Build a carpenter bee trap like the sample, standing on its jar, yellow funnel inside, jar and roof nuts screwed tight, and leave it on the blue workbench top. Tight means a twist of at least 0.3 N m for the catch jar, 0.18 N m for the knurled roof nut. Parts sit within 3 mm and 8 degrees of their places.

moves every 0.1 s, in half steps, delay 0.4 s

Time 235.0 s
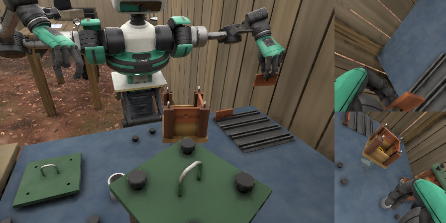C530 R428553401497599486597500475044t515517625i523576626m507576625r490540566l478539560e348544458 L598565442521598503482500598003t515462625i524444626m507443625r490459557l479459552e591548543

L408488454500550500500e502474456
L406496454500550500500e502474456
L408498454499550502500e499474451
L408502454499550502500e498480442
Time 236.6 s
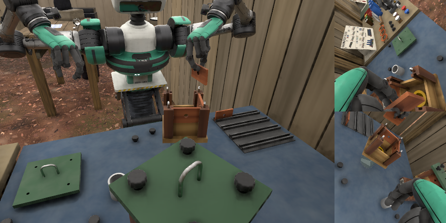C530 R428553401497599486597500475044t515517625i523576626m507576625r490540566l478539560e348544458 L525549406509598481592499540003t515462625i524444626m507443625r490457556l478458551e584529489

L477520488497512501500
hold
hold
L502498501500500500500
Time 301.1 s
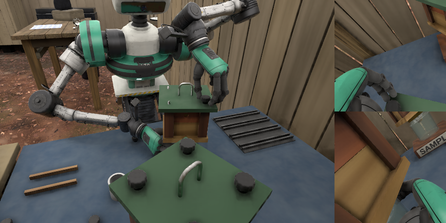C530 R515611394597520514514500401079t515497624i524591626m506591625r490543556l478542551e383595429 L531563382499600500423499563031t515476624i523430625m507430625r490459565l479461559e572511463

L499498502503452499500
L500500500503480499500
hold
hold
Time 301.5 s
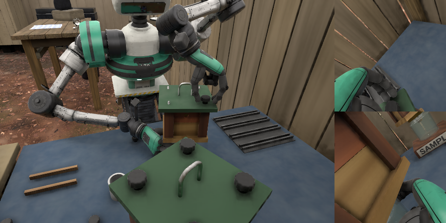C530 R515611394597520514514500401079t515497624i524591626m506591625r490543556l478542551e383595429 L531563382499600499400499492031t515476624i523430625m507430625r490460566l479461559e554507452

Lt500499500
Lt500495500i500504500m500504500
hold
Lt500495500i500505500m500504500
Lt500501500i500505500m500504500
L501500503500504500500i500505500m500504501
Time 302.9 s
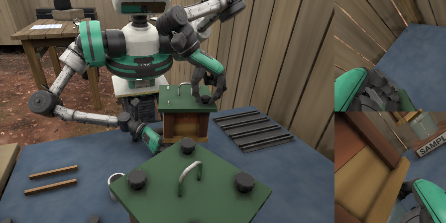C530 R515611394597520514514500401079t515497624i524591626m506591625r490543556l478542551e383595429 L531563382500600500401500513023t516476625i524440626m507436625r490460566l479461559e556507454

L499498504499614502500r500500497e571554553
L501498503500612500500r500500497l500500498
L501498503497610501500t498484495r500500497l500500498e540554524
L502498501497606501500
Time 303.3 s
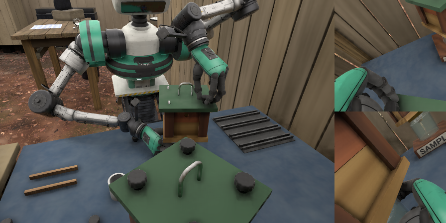C530 R515611394597520514514500401079t515497624i524591626m506591625r490543556l478542551e383595429 L530563382501600501443500582018t517472624i523441625m506438625r490460563l479461557e573509466

L502498501499606502500m500509496r500499497l500499498e515566480
L502498501500608500500
L504498501499610502500
L502498501501612503500t497484495r499499499l500499499
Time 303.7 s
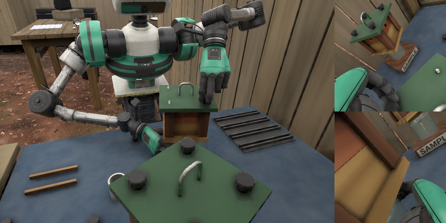C530 R515611394597520514514500401079t515497624i524591626m506590625r490543556l478542551e383595429 L530563382501600501523499597018t517472624i523441625m506438625r490460560l479460554e585520474

L500498500502614501500e443516418
L500498500500616500500
L500498500500602500500r500498499e425492428
L499498502502580501500
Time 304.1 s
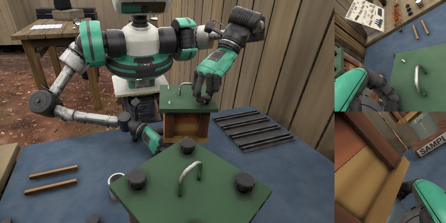C530 R516611394597520514514500401079t515497624i524591626m506591625r490543556l478542551e383595429 L530563383501600500585499552018t517472624i523441625m506438625r490459557l479459552e586532467

L499498502502548501500
L499498502502520501500
L500498500
L500498500501500498500
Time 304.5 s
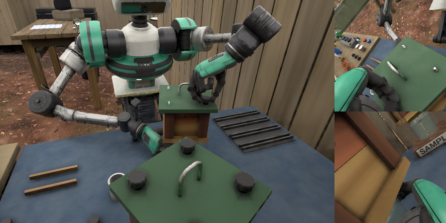C530 R515611394597520514514500401079t516497625i524591626m506591625r490543556l478542551e383595429 L530563383500600499597500475018t515472624i523441625m506437625r490458556l478458551e573534451

Lt499485496i499506498m500509497
Lt499493498i500503499m500504498
Lt500501500i500499500m500499500
L498498499500482500500t500501500
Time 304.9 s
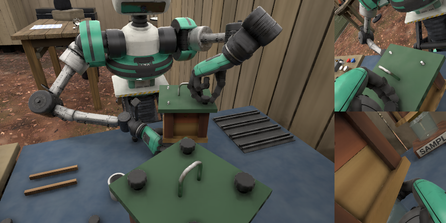C530 R515611394597521514514500401079t516497625i524591626m506591625r490543556l478542551e383595429 L530563383499600500589500455018t515472624i523441625m506437625r490457556l478458551e567534447

L498498499500456500500t500502500i500498500m500499500
L500500500500426500500t500502500i500498500m500498500e562498554
L500500500500402500500t500503500i500496500m500496500
L500498500499390502500t500503500i500492500m500495500r500502504l500501502e569486582
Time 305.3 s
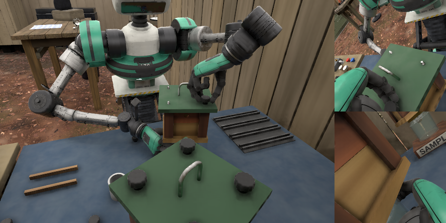C530 R515611394597520514514500401079t516497625i524591626m506591625r490543556l478542551e383595429 L530563383500600500590500456021t516474624i523440625m506436625r490457556l478458551e567534447

L500498500499386502500t500501500i500491500r500501503l501502505
L498498499499388502500t500499500i500495500r500502507l500501504
L498498499497394501500i500499500r500500504e524464561
L498498499497396501500i500501500r500500504l500500502
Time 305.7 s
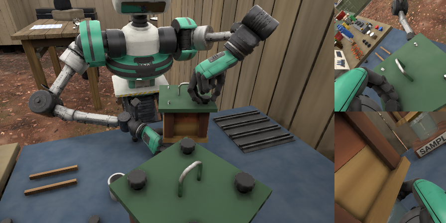C530 R515611394597520514514500401079t515497625i524591626m506591625r490543556l478542551e383595429 L530563383502600501599498514027t515476624i523436625m506433625r490457556l478459551e578533457

L498498499499396502500i500501500r500500502
L499500497499396502500r500500502l500500502e479444506
L501500498500392500500r500500502
L501498498501386498500l500500502
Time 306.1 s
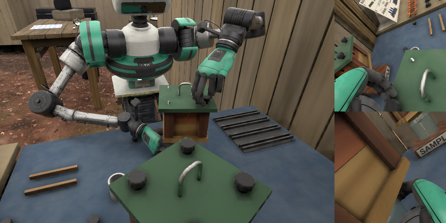C530 R515611394597520514514500401079t515497624i524591626m506591625r490543556l478542551e383595429 L530563382501600501559499581031t515476624i524429625m506430625r490459563l478460556e587528472

L501500496501384498500r500501501l501500501e432444450
L503498497501386496500
L504498499501386496500l501501501e413462437
L502498501503384499500
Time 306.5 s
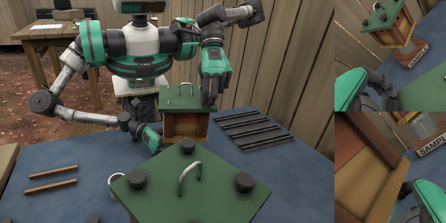C530 R515611394597520514514500401079t515497625i524591626m506591625r490543556l478542551e383595429 L530563382499600501484499599031t515476624i524430625m506430625r490459565l478460558e583517474

L502498501503384499500e412494435
L501500503503392499500
L499500502503412499500
Rt500535499 L499498502503440499500
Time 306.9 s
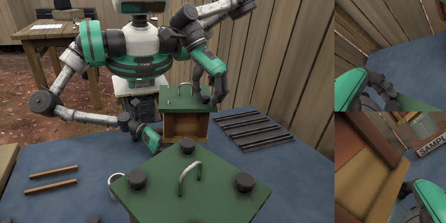C530 R515611394597520514514500401079t515497624i524591626m506591625r490543556l478542551e383595429 L531563382499600500415499553031t515476624i524430625m506430625r490460566l479461559e568507463

L499498502503470499500
L499500502
hold
hold
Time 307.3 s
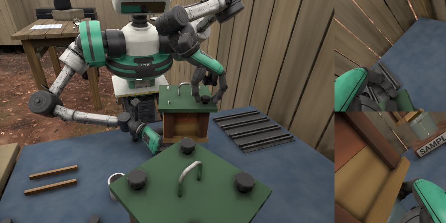C530 R515611394597520514514500401079t515497624i524591626m506591625r490543556l478542551e383595429 L531563382499600499401499485031t515476624i524430625m506430625r490460566l479461560e553508451

Lt500496500i500504500m500505500
hold
Lt500496500i500504500m500505500
Lt500501500i500504500m500505500
Li500504500m500505500
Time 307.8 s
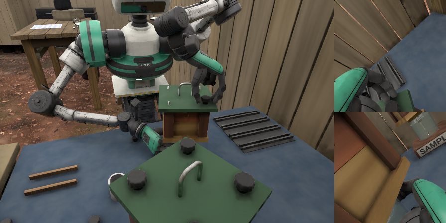C530 R515611394597520514514500401079t515497624i524591626m506591625r490543556l478542551e383595429 L531563382500600500403500477031t515476624i524430625m506430625r490460566l479461560e550509449

L500498500500504500500i500505500m500500499
L500500500500526500500i500505500m500499499e510486514
L498500499500552500500i500505500
L499498502500582500500t500496500i500501500m500502500
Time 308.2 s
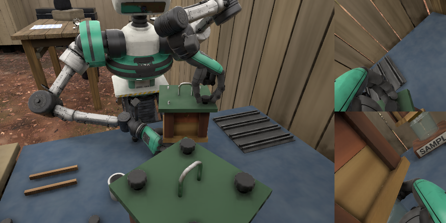C530 R515611394597520514514500401079t515497624i524591626m506591625r490543556l478542551e383595429 L531563382500600500403500477024t515474624i524435625m506436626r490460566l479461560e550509449

L499500502498602499500t500490498i499503498m500505499r500500498l500500498e570490555
L497500501498612499500t500484496i499506497m500507497r500500497
L497500501500614500500t500483495i499508497m500507497r500500497l501500497e584514564
L497498501500614500500t500483495i499509497m500508497r500500497
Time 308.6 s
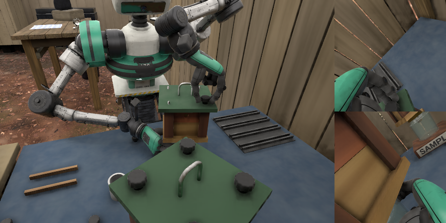C530 R515611394597520514514500401079t515497624i524591626m506591625r490543556l478542551e383595429 L531563382500600500400500496023t515476624i524440626m506436625r490460566l479461560e553507451

L497498503497614501500r500500497l501499497
L499498504497616501500r500500497e570552555
L499498502497614501500r500500497l500500498
L499498502497610501500r500499497l500500498
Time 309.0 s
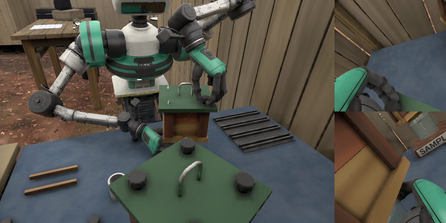C530 R515611394597520514514500401079t515497624i524591626m506591625r490543556l478542551e383595429 L531563382500600501427499568019t516473624i524440625m506438625r490460563l479461558e569508463

L501498503497606501500
L501498503499606502500
L502498501500606500500m499509497r499499498l500499498
L502498501500610500500
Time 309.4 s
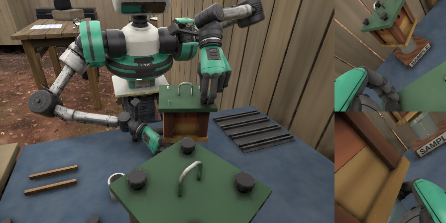C530 R515611394597520514514500401079t515497624i524591626m506591625r490543556l478542551e383595429 L530563382501600501503499600019t516472624i524440625m506437625r490460560l479460554e584518474

L501498503499614502500
Rt502535499 L501498503501614503500r500498499l500499499
L499498502502614501500e428510413
L499498502502600501500e425494427
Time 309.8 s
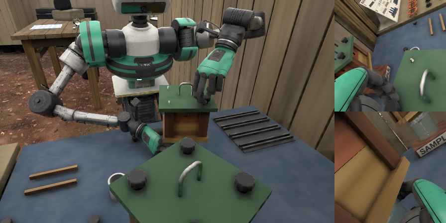C530 R515611394597521514514500401079t515497624i524591626m506590625r490543556l478542551e383595429 L530563383502600500573499569019t516472624i524440625m506437625r490459558l479460552e587529471

L499498502502580501500t499485496m500509496
L499498502503550499500
hold
Lt498487497i498506498m500507497
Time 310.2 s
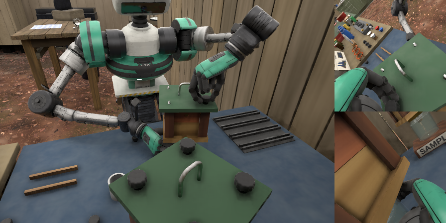C530 R515611394597521514514500401079t515497624i524591626m506590625r490543556l478542551e383595429 L530563383501600499600499492018t517472624i524440625m506438625r490457556l478458551e577535455

L499498502500500500500t498489498i498505499m500506498
Lt498489497
Lt499490498i499505499m500505498
Lt499495499i500502499m500503499
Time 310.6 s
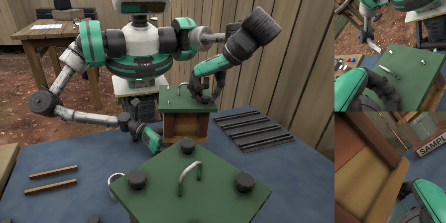C530 R515611394597520514514500401079t515497624i524591626m506590625r490543556l478542551e383595429 L530563383500600500589500455018t516473624i524440625m506438625r490457556l478458551e567534447

Lt501500500i500500499m500500499
L500500500500482500500t500501500i500499500m500499500
L500500500500456500500t500501500i500498500m500498500e539498530
L500498500500426500500t500502500i500497500m500498500
L500498500500402500500t500504500i500496500m500496500e572492575
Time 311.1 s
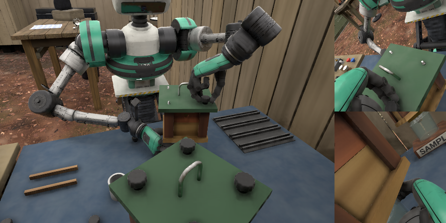C530 R515611394597520514514500401079t515497624i524591626m506590625r490543556l478542551e383595429 L530563383500600500589500455020t516474625i524440625m506438625r490457556l478458551e567534447

L500498500499390502500t500503500i500493500m500495500r500502504l500501504
L500498500499386502500t499500500r500501504l500501503e557480582
L498498499499388502500r500502507l501502505
L498498499497392501500m501499500r500500504l500500503e524464561
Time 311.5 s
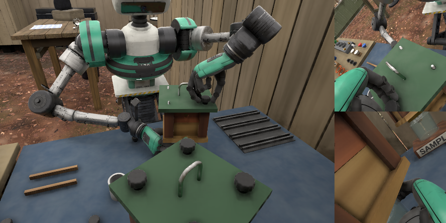C530 R515611394597520514514500401079t515497624i524591626m506590625r490543556l478542551e383595429 L530563383501600500599499484024t516475625i524437625m506435625r490457556l478458551e574534453

L499498497497396501500r500499503l500499503
L499498497499398502500r500500502l500500502e492446525
L501498498499396502500
L501498498500390500500
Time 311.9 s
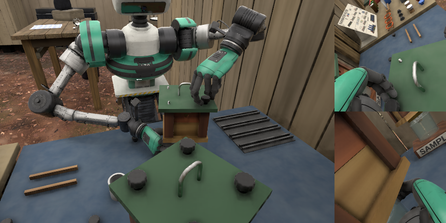C530 R515611394597521514514500401079t515497624i524591626m506590625r490543556l478542551e383595429 L530563383501600501579498561031t515477625i524431625m506431625r490459560l478460554e586530469

L501498498501386498500r500501501l501500501
L501498496501384498500e432444450
L503498497501384498500r500501501l500500501
L503498499501384496500r500500501l500501501e413462437
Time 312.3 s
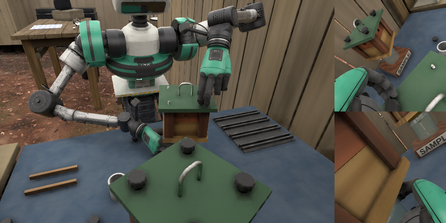C530 R515611394597520514514500401079t515497624i524591626m506590625r490543556l478542551e383595429 L530563382499600501515499599031t515477625i524430625m507430625r490459564l478460558e585519475

L502498501501386496500
L502498501501386498500e412492435
L502498501503392499500
L499498502503412499500
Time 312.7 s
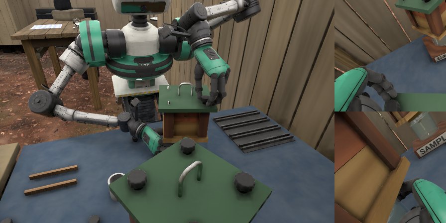C530 R515611394597520514514500401079t515497624i524591626m506590625r490543556l478542551e383595429 L531563382498600500436498577031t515477625i524430625m507430625r490460565l479460559e573509466

L499500502503438499500
L499500502503470499500
hold
L500498500500500500500
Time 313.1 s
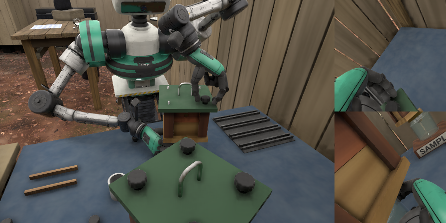C530 R515611394597520514514500401079t515497624i524591626m506590625r490543556l478542551e383595429 L531563382499600499400499505031t515477625i524430625m507430625r490460566l479461560e555507453

hold
Lt500494500i500504500m500505500
hold
Lt500494500i500505500m500505500
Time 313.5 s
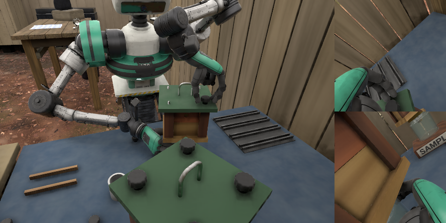C530 R515611394597520514514500401079t515497624i524591626m506590625r490543556l478542551e383595429 L531563382500600500403500477031t515477625i524430625m507430625r490460566l479461560e550509449

Lt500500499i500505500m500505500
Li500505500m500503500
Li500505500m500500499
L499500502500510500500t500499500i500505500
L499500502500534500500i500501500m500502500e517486518
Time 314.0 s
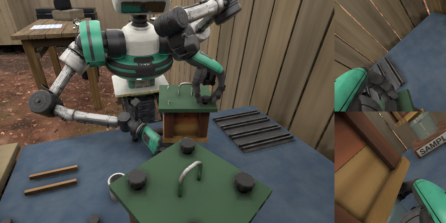C530 R515611394597520514514500401079t515497624i524591626m506590625r490543556l478542551e383595429 L531563382500600500403500477023t515473625i524435625m507435625r490460566l479461560e550509449

L500500500500560500500t501492499i499503499m499505499r500500499l500500499
L500500500498588499500t501486497i498505498m499507498r500500497l501500497
L497500501498606499500t500482495i498508497m499508497e573490558
L497498501500614500500r500500497l501499497
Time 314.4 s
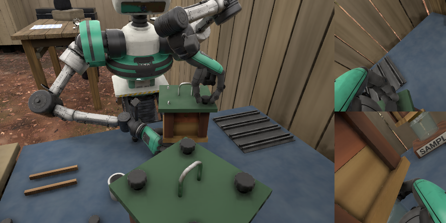C530 R515611394597520514514500401079t515497624i524591626m506590625r490543556l478542551e383595429 L531563382500600500402500480022t515475624i524440626m507436625r490460566l479461560e551509449

L497500501500614500500t499482495i499509497m500509497r500500497l501500497e585518567
L499500502498614499500r500500497l500500498
L499498504498616499500r500500497l500500498e579546560
L499500504499616502500t498483495r500500497l500500498
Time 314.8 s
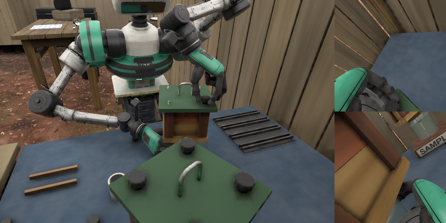C530 R515611394597520514514500401079t515497624i524591626m506590625r490543556l478542551e383595429 L531563382500600500408500538019t516473624i523440625m506438625r490460563l479461557e562506458

L499500504499612502500
L501500503497608501500r500499498l500499498e535552520
L502498501497606501500e524562498
Re498500499 L502498501499608502500e512580470
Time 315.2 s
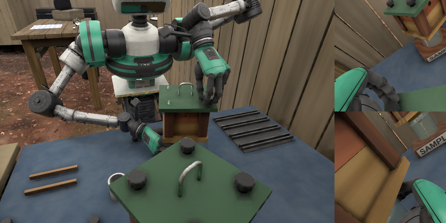C530 R515611394597520514514500401079t515497624i524591626m506590625r490543556l478542551e383595429 L530563382501600501468499595018t516472624i524440625m506438625r490460560l479461554e579513470

L504498501499612502500r499499499l500499499
L504500501500614500500
L501498503500614500500
L499498502502614501500t498483495m500510496r500498499l500499500
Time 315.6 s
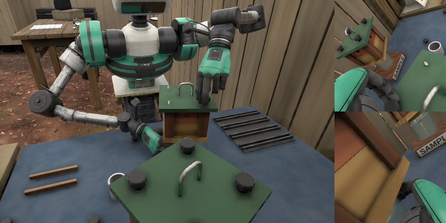C530 R515611394597520514514500401079t515497624i524591626m506590625r490543556l478542551e383595429 L530563383501600500546499589018t516472624i524441625m506437626r491459557l479460552e587525474

L499500502502610501500e426496418
L499500502502594501500
L499498502502568501500
L500498500502536501500
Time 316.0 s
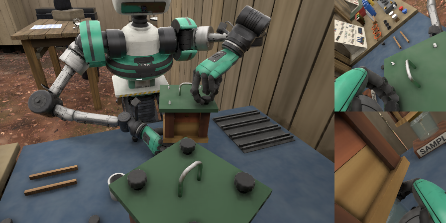C530 R516611394597521514514500401079t515497624i524591626m506590625r490543556l478542551e383595429 L530563383502600499597499526018t516472624i524441625m506437626r490459557l478459551e582535462

L500498500503514499500
Lt499485496i499506498m500509496
Lt498488497i499505499m500508497
Lt499492498i499503499m500505498
